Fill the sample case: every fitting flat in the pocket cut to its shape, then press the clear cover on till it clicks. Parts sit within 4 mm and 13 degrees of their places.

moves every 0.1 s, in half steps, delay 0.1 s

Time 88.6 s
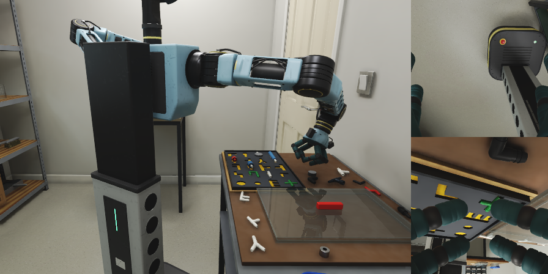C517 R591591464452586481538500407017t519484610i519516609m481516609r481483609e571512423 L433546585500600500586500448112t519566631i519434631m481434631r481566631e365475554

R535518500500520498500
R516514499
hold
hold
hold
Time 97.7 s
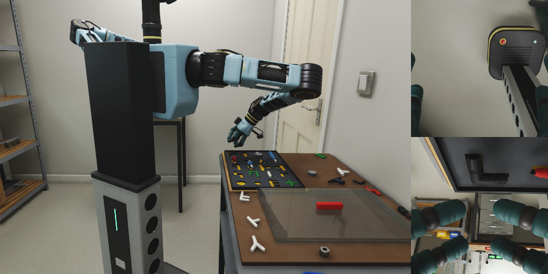C517 R531591523442581511491507401020t519482609i519518609m481517609r481482609e577517450 L433546586500600500586500448112t519566631i519434631m481434631r481566631e364475554

R623488414495556497500
R632496406493558497500
R638500403493558497500
R638500403493554497500
R639500401493552497500e453488417 Le502500502
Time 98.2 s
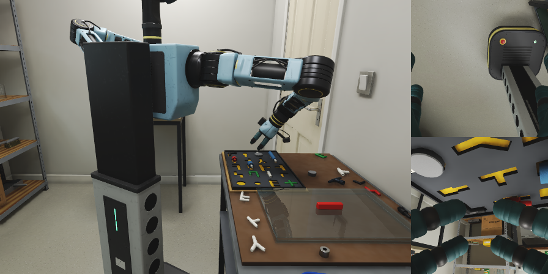C517 R556589506452582530453504412020t519482609i519518609m481517609r481482609e571512424 L433546585500600500586500448112t519566631i519434631m481434631r481566631e365475554

R639500401493548497500e458494434
R639502399494544499500e465498449
R639502399494542499500e473498464
R639502399494538499500e482500479
R639500399496534499500
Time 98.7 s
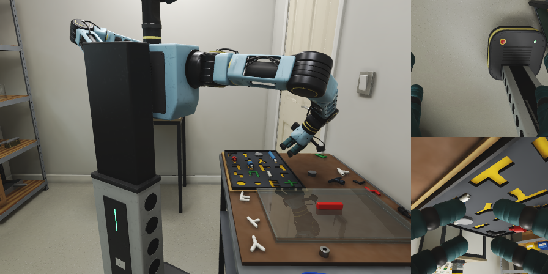C517 R584589486464584540428502431020t519482609i519518609m481517609r481482609e563510410 L433546585500600500586500448112t519566631i519434631m481434631r481566631e365475554

R637500399496532499500
R632500404496528499500
R620502410496524499500
R601506424495518497500
R581514439497512496500
